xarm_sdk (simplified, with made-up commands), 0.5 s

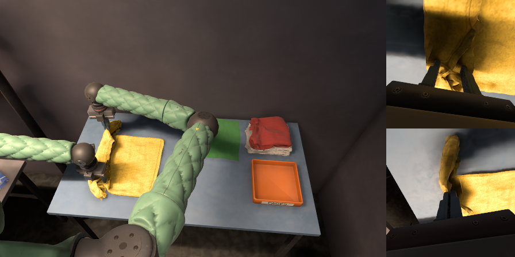R 807 -73 91, -8 2 -100, -14 -99 -1, 3. L 561 -33 29, 3 -1 -100, -28 -96 0, 44. Base. Camera -86 -366 1097, 63 -9 -77, -15 -99 -1
right.set_servo_cartesian([807.3, -72.9, 90.7, -179.6, 4.9, -7.8])
right.set_gripper_position(21)
left.set_servo_cartesian([560.9, -33.4, 28.9, -179.9, -2.0, -16.0])
left.set_gripper_position(337)
base.move(0.0, 0.0, 0.0)

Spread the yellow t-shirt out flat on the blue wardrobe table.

right.set_servo_cartesian([807.3, -72.7, 90.7, -179.6, 4.9, -7.9])
right.set_gripper_position(40)
left.set_servo_cartesian([562.9, -33.0, 35.1, -179.9, -2.0, -16.5])
